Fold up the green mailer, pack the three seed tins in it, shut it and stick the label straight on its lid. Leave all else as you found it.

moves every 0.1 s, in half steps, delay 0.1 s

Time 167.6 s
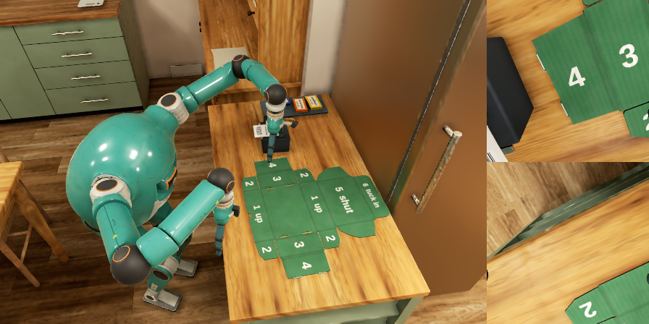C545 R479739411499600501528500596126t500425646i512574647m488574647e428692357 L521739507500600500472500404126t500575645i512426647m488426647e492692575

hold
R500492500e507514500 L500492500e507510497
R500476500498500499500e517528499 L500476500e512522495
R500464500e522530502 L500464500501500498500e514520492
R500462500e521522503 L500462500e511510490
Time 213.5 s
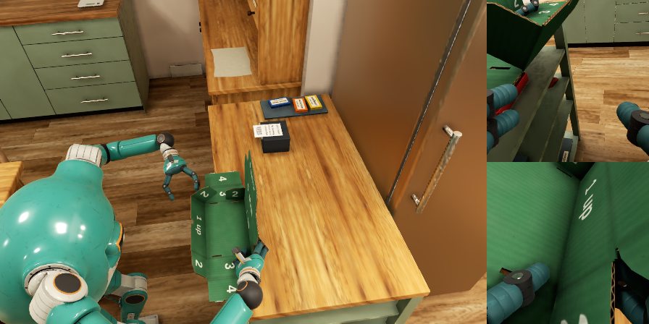C545 R497758408501546589583450525030t500476645i512524647m488524647e446728299 L436764471538531413408517465080t500549646i512452647m488452647e341763523

L549534496498494499500
L554500499500496500500
Ri500496499 L534470502
L513452501500498500500
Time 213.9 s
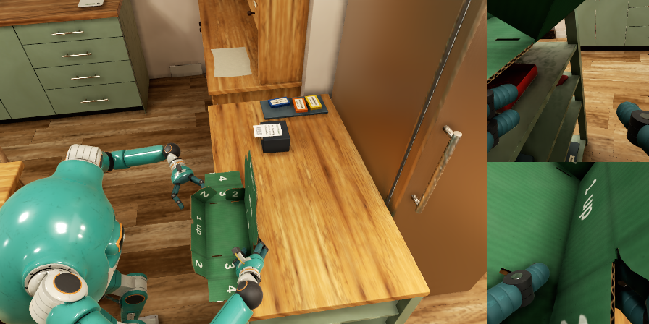C545 R497758408501546589583450525031t500476645i512524647m488524647e446728299 L444772470542529414410517461080t500549646i512452647m488452647e346768520

L508448498500496500500
Ri500497499 L513450494500494500500
L518452485500494500500
L525458478499488497500i500498500
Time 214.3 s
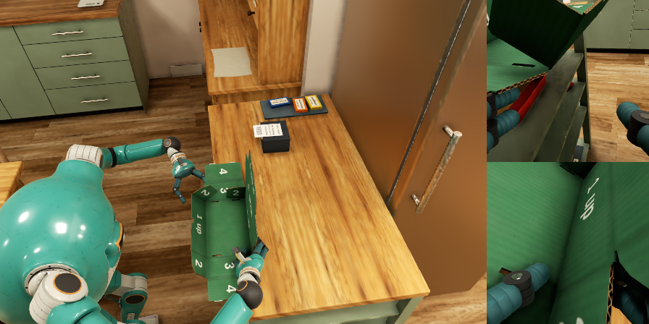C545 R497758408502546589583449525030t500476645i512523646m488524647e446728299 L446762469545529415411516458079t500549646i512454647m488452647e349765524

L528470468499478495500i500496500
L532474466495480497500
Rt500485503 L538476471492494505500
Ri500498500 L542478483492506509500
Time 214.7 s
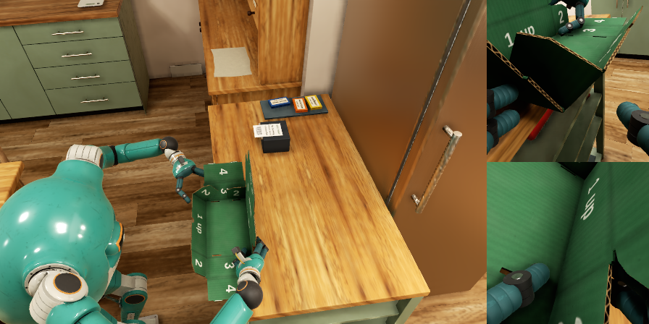C545 R497758408502546589583449525030t500477644i512523646m488524647e446728299 L452754464555527421417517447080t500549646i512452647m488452647e352764525

L544482493494512510500
Ri500498500 L539484497500514504500
L529484499507510492500
L518482497513506478500i500501500
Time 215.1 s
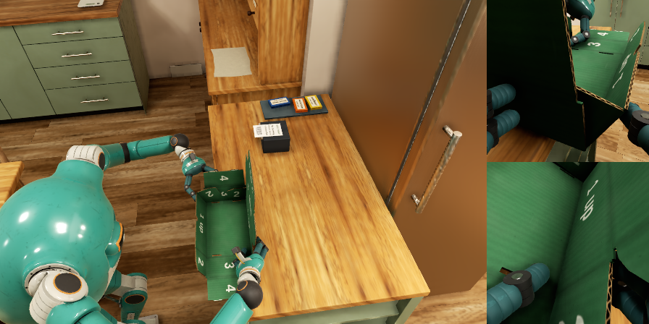C545 R497758408502546589583449525030t500476644i512523647m488524647e446728299 L461750461548527417412510453081t500550646i512450647m488452647e365762527

L507480497522504462500
Ri500499500 L499478495528508456500
Rt500485504 L500480488533520464500t500498500i500502500
L504484481539530477500
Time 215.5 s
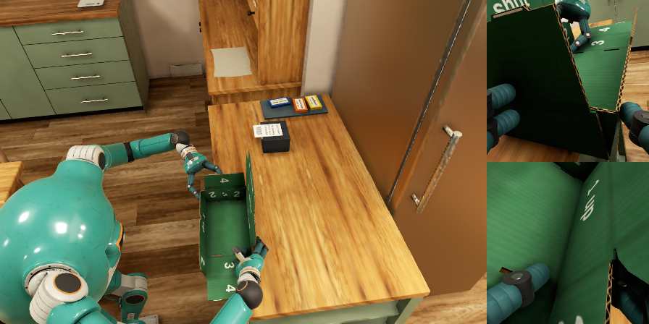C545 R497758408502546589583449525030t500476644i512524647m488524647e446728299 L462745461551528418416537460082t500550646i512450647m488452647e368762527

L509492477544530496500
Ri500499499 L509498477548526510500t500497499i500503500
Rt500484503 L509502477553520517500
L509506477556514524500e605412504
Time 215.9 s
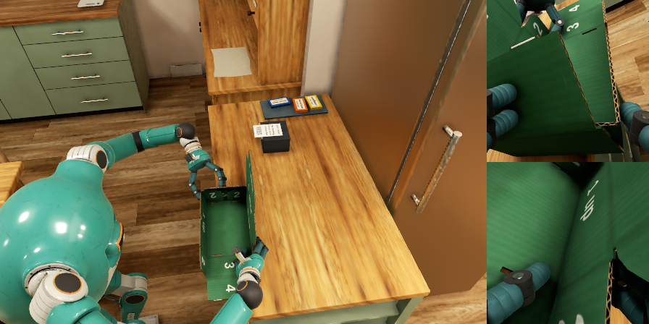C545 R497758408502546589583449525030t500477645i512524647m488524647e446728299 L463743457536550421414551493082t500550646i512452646m488450646e383749533

L511510481554510527500i500499500
L504512489544510524500i500499500m500503501
L490512494524510510500
Ri500498500 L483516501512520495500t500500501m500504501
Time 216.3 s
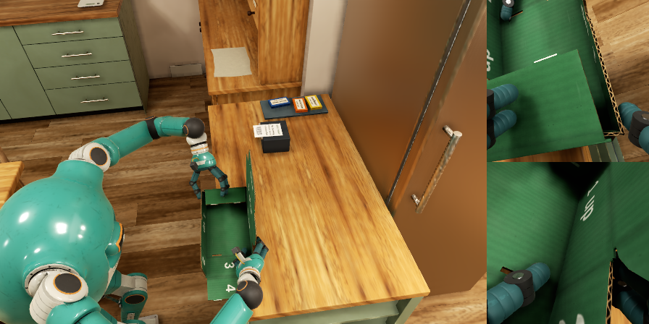C545 R497758408501546589583449525030t500477645i512524646m488524647e446728299 L464745453519580443408535518080t500548645i512452646m488450646e404732532

L490520513511540481500t500501501m500507501
Rt500484502 L505520519515556471500m500510501
L518520520516564465500t500501500m500511500
L529520517518568462500m500511500
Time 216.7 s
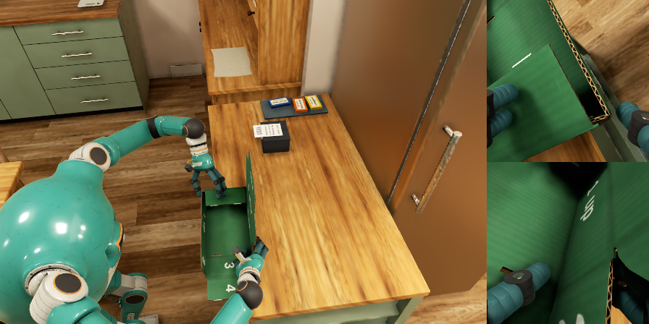C545 R497758408502546589583449525030t500477645i512524647m488524647e446728299 L462747456517583447422544544082t500549646i512452646m488447647e403732532

L539520516519570460500m500510500
Rt500484503 L544516512519570460500
L549508508518568462500m500506501
L542506504516556470500m500504501
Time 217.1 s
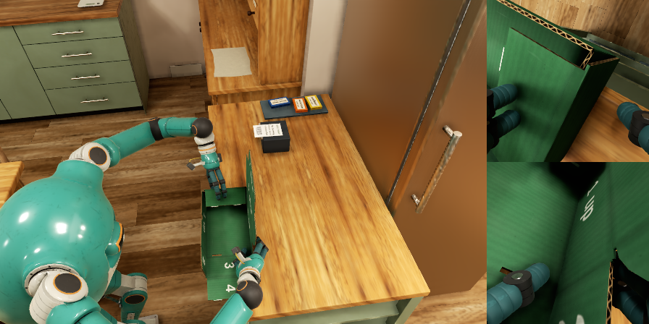C545 R497758408502546589583449525030t500476645i512524647m488524647e446728299 L469749459517584449470554579079t500549645i512452646m488454646e406734530

L522506502509528485500
Lm500502501
Li500502500
Lm500501500
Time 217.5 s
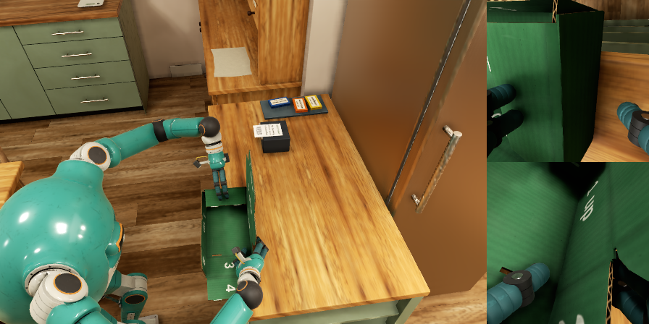C545 R497758408502546589583449525030t500476645i512524647m488524647e446728299 L475749460517585451500550586079t500549645i512451646m488455647e410733527

Rt500483503 L504508498508498502500t500492500i500501500
L508508495519496504500t500488500m500500499
L510508492526494504500t500489500
L508510491528494503500t500489500
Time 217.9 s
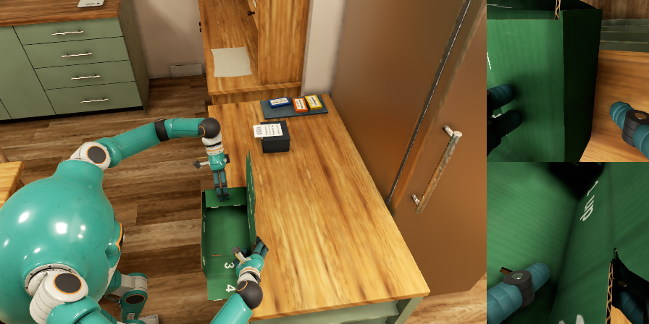C545 R497758408502546589583449525030t500476645i512524647m488524647e446728299 L475749459517589458498543590071t500541645i512450646m488455646e412732526

L508510491527494505500t500489500m500500501
L510512492526496504500t500489500m500500501
L510514494526496504500t500499500i500503501m500503501
L510514494524494503500t500499499i500506501m500507500e527470481
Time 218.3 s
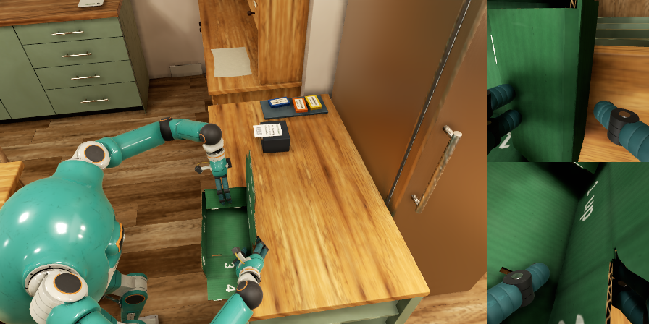C545 R497758408502546589583449525030t500476645i512524647m488524647e446728299 L477750458516596476495525597059t500529646i512450646m488454647e420727522

L509512496520496502500e522464487
L504508500511498502500t500496499i500508500m500508500
Lm500506500
Lt500496500i500506500m500506500
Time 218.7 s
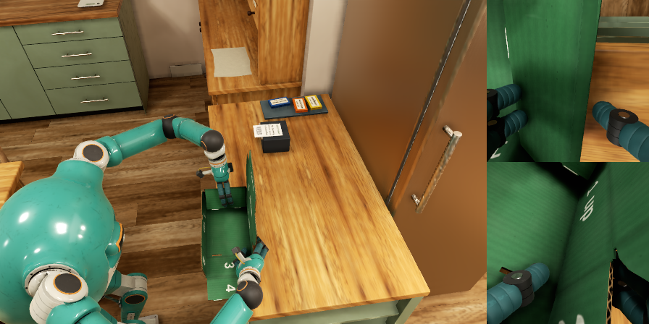C545 R497758408502546589583449525031t500476645i512524647m488524647e446728299 L478752458515598487493514599052t500528645i512457647m488460647e424722519

Lt500496500i500505500m500505500
Li500505500m500505500
L502512501509498501500t500497500i500505500m500506500e504488498
L502524501520496502500t500497499i500506499m500506499e512476491
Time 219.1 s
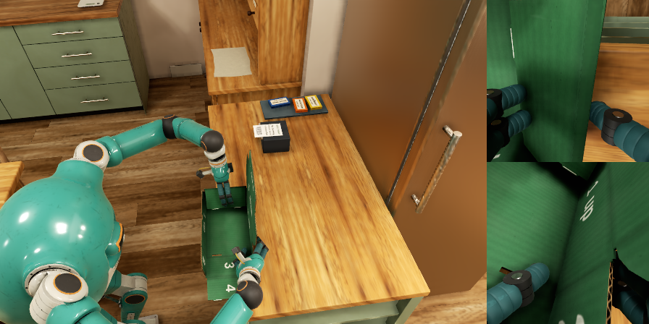C545 R497758408502546589583449525031t500476645i512524647m488524647e446728299 L478752458515598488493513599045t500524645i512460647m488463647e424722519

L503522499524496503500m500506499e521468484
L502518497521496503500t500497500i500504500m500505500e523468481
L503512499520496502500i500503500m500504500e516474484
L502510501515498502500t500498500i500503500m500504500e514480485
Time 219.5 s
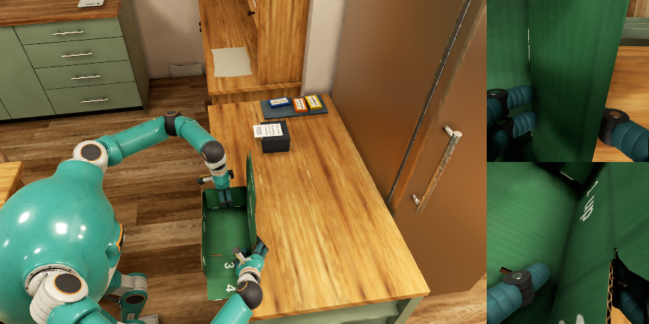C545 R497758408502546589583449525031t500476645i512524647m488524647e446728299 L478756458514599504490497599037t500521644i512465646m488468646e428716516

Lt500497500i500503500m500504500e507484492
L502508501503500502500i500503500m500504500
hold
Lt500497499i500503500m500505500
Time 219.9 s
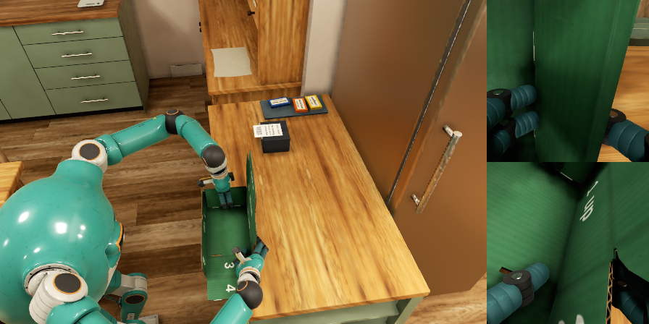C545 R497758408502546589583449525031t500476645i512524647m488524647e446728299 L478757458513599510489491599033t500519644i512468646m488470646e429712514

Rt500484503 L502502501496500500500t500496499i500503500m500505500
L501502503488502500500t500495499i500504500m500506500
L500502504484502500500t500494498i500504499m500506499e482500522
L501500503482502499500t500493498i500505499m500508499
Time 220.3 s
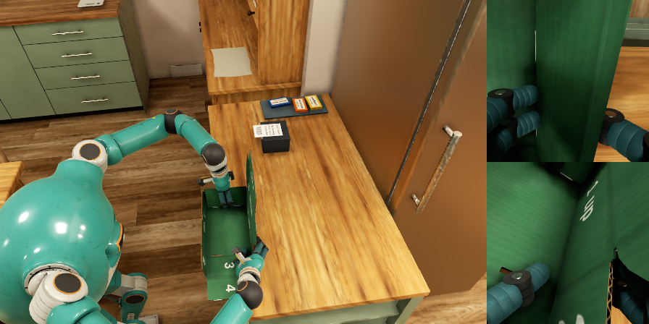C545 R497758408502546589583449525031t500476645i512524647m488524647e446728299 L478757458513599505490497599030t500517644i512469646m488471646e428713516

L501500503482502499500t500493498i500506499m500509498
L501498503480504498500t500493498i500506499m500510498
L501498503480504498500t500491497i500506499m500510498
L501498503482502499500t500490497i500506499m500510498
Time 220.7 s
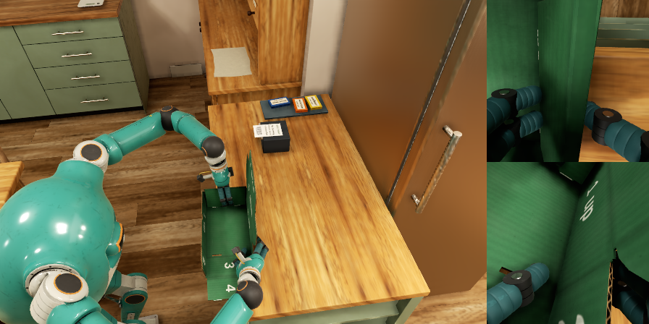C545 R497758408502546589583449525031t500476645i512524647m488524647e446728299 L477756459514599491492510599026t500516644i512472646m488474646e423713521

L501498503482502499500t500490497i500506499m500510498
L501498503480502498500t500489496i500507499m500511497e475516518
L501500503480502498500t500488495i500507498m500512497
L501500503482502499500t500487495i500508498m500512496
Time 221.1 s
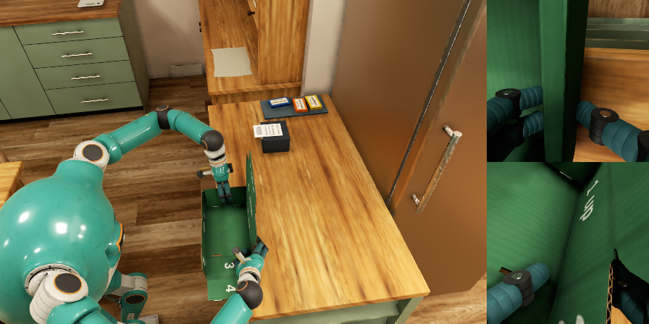C545 R497758408502546589583449525031t500476645i512524647m488524647e446728299 L477756459516596477494524597021t500513644i512475646m488476646e418716525

L501500503482504499500t500486494i500508498m500513496
L502498504480504498500i500508498m500513496
L503498502482502499500t500486495i500509498m500514496
L502498501485502498500t500487494i500510497m500514495
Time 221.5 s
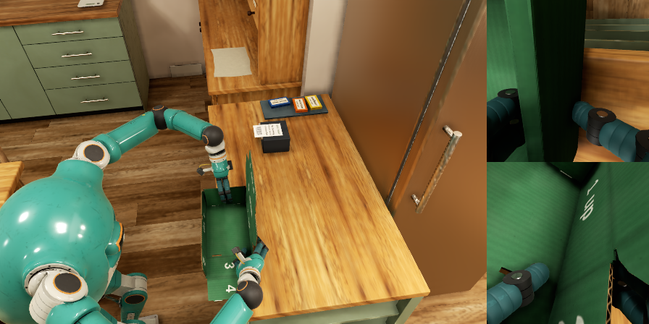C545 R497758408502546589583449525031t500476645i512524647m488524647e446728299 L477756460516592464497537593016t500510643i512477646m488478646e413718529

Ri500499500 Lt500487495m500516495
L503500499496500500500t500487494i500511497m500516494
Rt500485503
Rt500485502 Lt500486493i500512496m500517493
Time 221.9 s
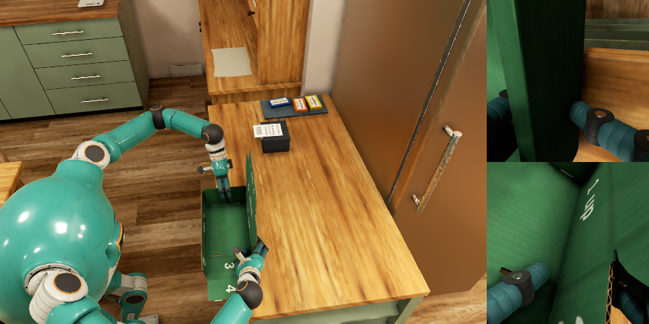C545 R497758408502546589583449525031t500476645i512524647m488524647e446728299 L477756460516590460497541591014t500509643i512477646m488478646e411719530

hold
Ri500499499 L503500499491500499500t500485493i500513496m500518493
L502500501485502498500
hold
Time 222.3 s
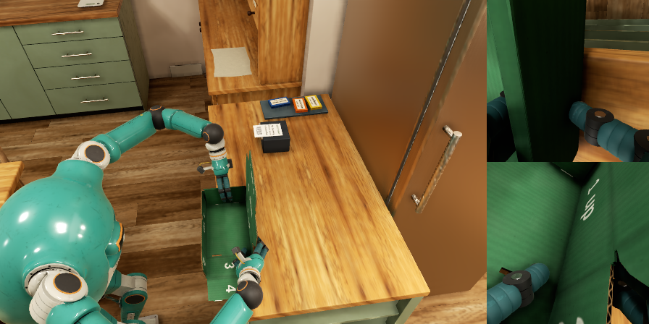C545 R497758408502546589583449525031t500476644i512524646m488524647e446728299 L477756460516588456498545589013t500509642i512478646m488479646e410719531

L502500501496500500500i500513495m500519492
hold
Ri500498500
Rt500485503
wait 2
Rt500484504 L502500497511498502500
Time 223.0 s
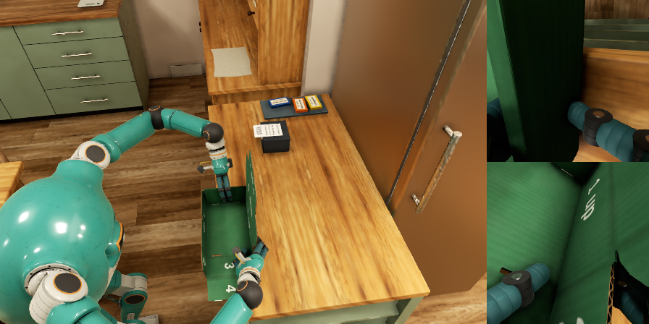C545 R497758408501546589583449525031t500476644i512524646m488524647e446728299 L477756460516587454498547588012t500508642i512478646m488479646e408720532

L503502495524496503500
L502502492528496503500
Ri500498500 L502504492531496502500
L502504492533496503500
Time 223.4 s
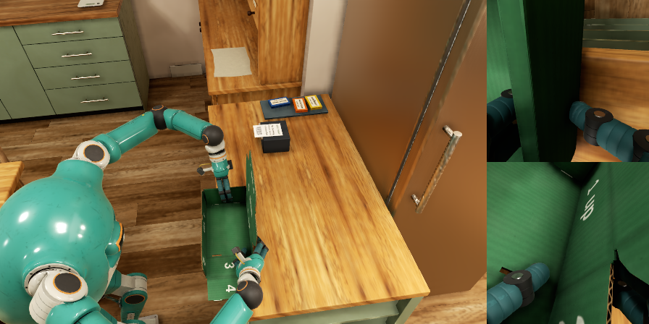C545 R497758408502546589583449525031t500476645i512524646m488524647e446728299 L477756460516593467496534594012t500509643i512479645m488480646e413718529

Ri500498500 L504504493533494503500
L504506493533494503500t500483492i500509497m500515494
L504506493530494504500
L502506497512498503500t500482491i500506499
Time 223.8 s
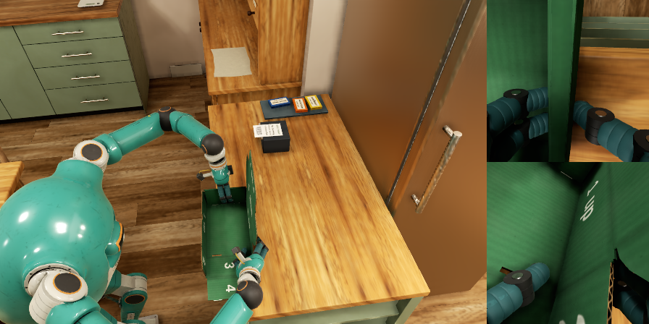C545 R497758408502546589583449525031t500476645i512524647m488524647e446728299 L477756459515599492492510599011t500511644i512482644m488483644e422715522

Rt500484503 L502506501493502500500
Ri500497500 L501504503482502499500t500481489i500505499m500512496
L501502503478502498500t500478489i500508499m500515496
L502502501478502498500
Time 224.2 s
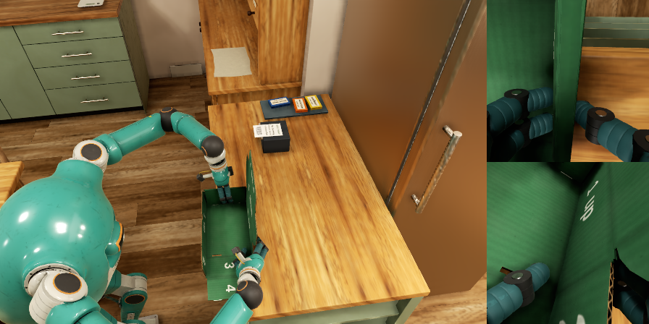C545 R497758408502546589583449525031t500476645i512524647m488524647e446728299 L477756459515599491492510599011t500511644i512482644m488483644e422715522

Ri500497499 L502500501478504498500
L502500501478504498500i500509497m500517493
L502498501478502498500
L503498499476502497500
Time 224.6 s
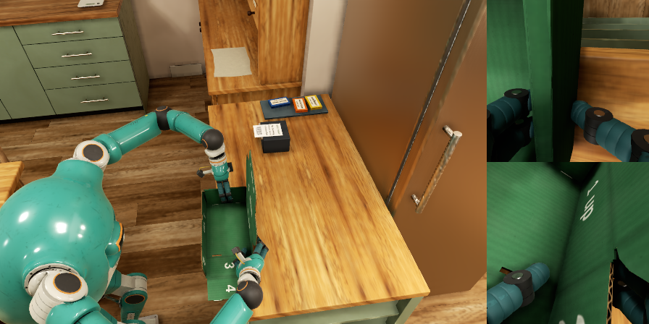C545 R497758408502546589583449525030t500476645i512524647m488524647e446728299 L477756460515596475495526596011t500509644i512481645m488482646e416717526

Ri500498499 L503498499478504498500
L501498498485502498500t500482491i500511496m500518492
Rt500484502
Ri500498499 L502500497496500500500
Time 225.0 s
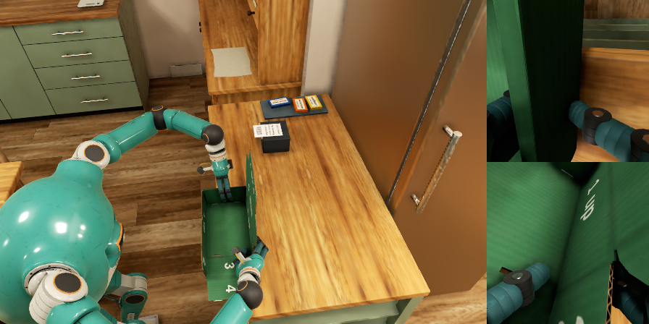C545 R497758408501546589583450525030t500476645i512524647m488524647e446728299 L477756460516591462497539592010t500508643i512480646m488481646e412719530

hold
Ri500498499
L503500495500500500500
L503502495511498502500
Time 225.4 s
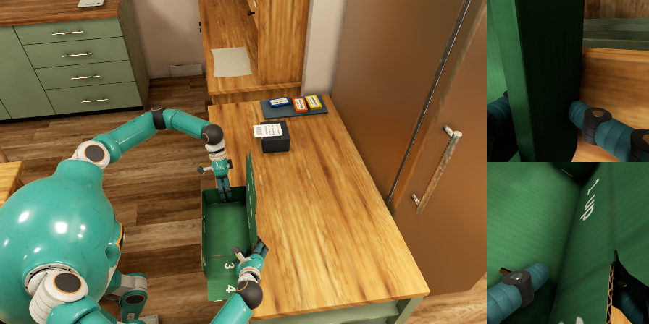C545 R497758408502546589583449525031t500476644i512524646m488524647e446728299 L477756460516591462497539592010t500508643i512480646m488481646e411719530

Rt500485503 L502504492526496504500
L503504490533494503500
L503506490536494503500
L503506490536494503500e547480460
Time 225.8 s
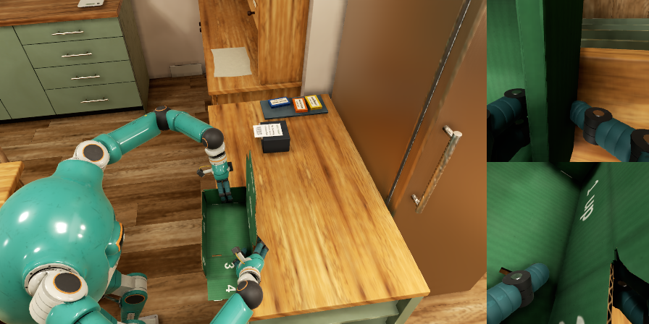C545 R497758408501546589583450525031t500476644i512524646m488524647e446728299 L477756460515596477494524597010t500509644i512482645m488482645e417717526

Ri500498500 L502506492533496503500e545480459
L503506495515498502500t500480489i500507498m500516494
L503506499493500500500
L502504501479502499500
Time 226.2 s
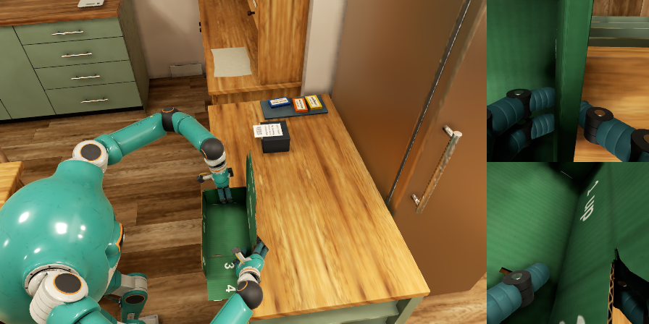C545 R497758408501546589583450525031t500476644i512524647m488524647e446728299 L477756459514599498491503600009t500510645i512484644m488484644e425714520

L502502501478504498500
Rt500485504 L502502501478504498500
L502500501478502498500
L502498501478502498500
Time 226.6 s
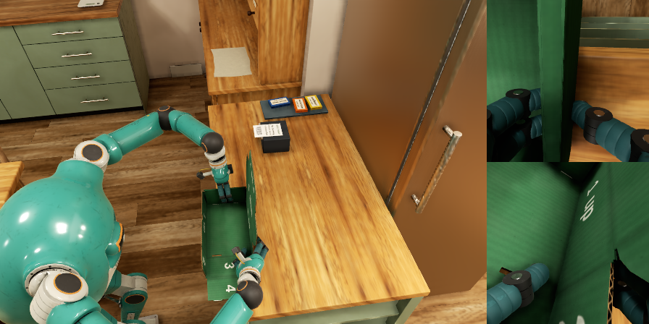C545 R497758408502546589583450525031t500476645i512524647m488524647e446728299 L477756460515597483494518598009t500509644i512483645m488483645e419716524

L503498499476504497500
L503498499476504497500
L501498498478502498500
L501500498485500498500
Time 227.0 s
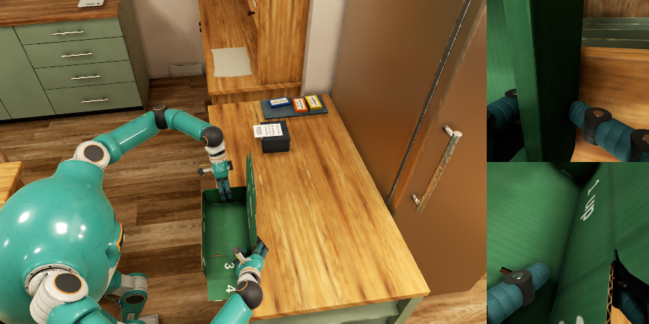C545 R497758407501546589583450525031t500476645i512524647m488524647e446728299 L477756460516593467496534594009t500508643i512482645m488482646e413718529

L502500497t500483491i500510496m500518492
Rt500485503
L502500497497500501500
L502500497
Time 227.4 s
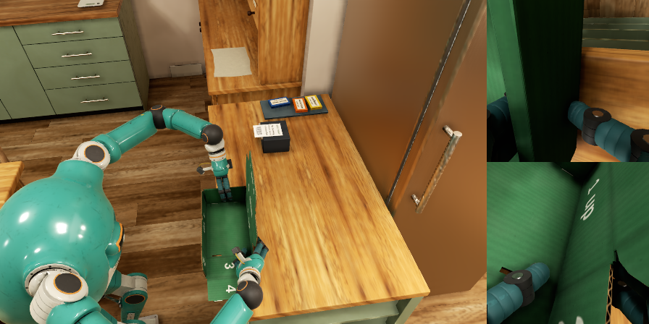C545 R497758407501546589583449525031t500476645i512524647m488524647e446728299 L477756460517591462497539592009t500508643i512481645m488482646e411719530

L503500495500500500500
L503502495511498502500
Rt500485502i500497499 L502504492526496504500
L503506490535496504500
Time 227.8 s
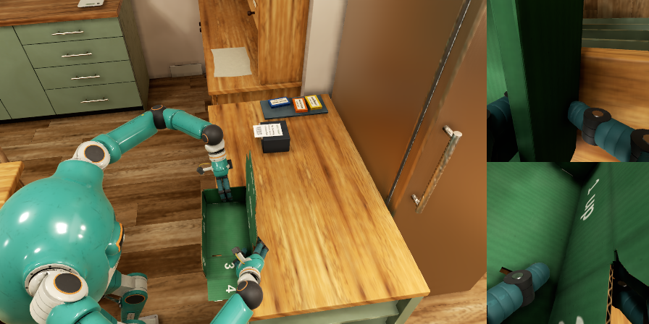C545 R497758407501546589583449525031t500476645i512524647m488524647e446728299 L477756460516592465496536593009t500507643i512481645m488482646e413718529

L503504490536496503500
L503504490536494503500
Rt500485503 L503506490533494503500t500482490i500507498
L503506495515498502500
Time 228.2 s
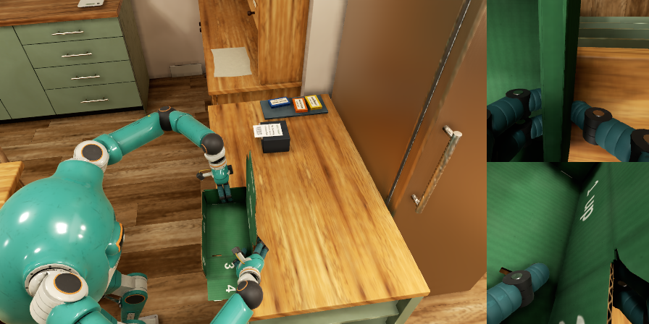C545 R497758408501546589583450525031t500476645i512524646m488524647e446728299 L477756460515598491492510599008t500509644i512483644m488484644e422715522

L503504499493500500500
L502502501479502499500t500480489i500504499m500514495
L502502501478504498500
Ri500498500 L502500501478502498500
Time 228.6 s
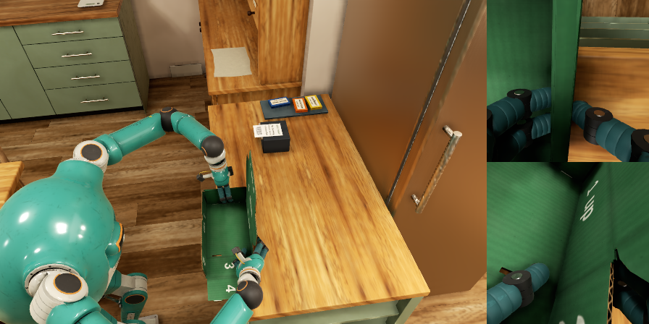C545 R497758407501546589583450525031t500476645i512524646m488524647e446728299 L477756460515599491492510599008t500509644i512484644m488485644e422715522

L502498501478502498500
L502498501476504497500
L503498499476504497500i500507498m500516493
L503498499476502497500
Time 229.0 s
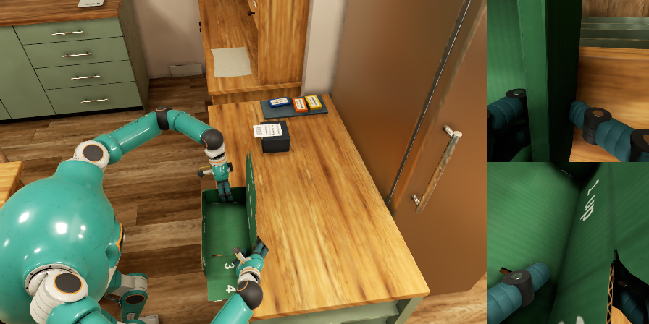C545 R497758407501546589583450525031t500476645i512524647m488524647e446728299 L477756460516596475495526596008t500508643i512483645m488483645e416717527

L501498498478502498500e473504519
L501498498484502500500t500483491
L502500497
hold
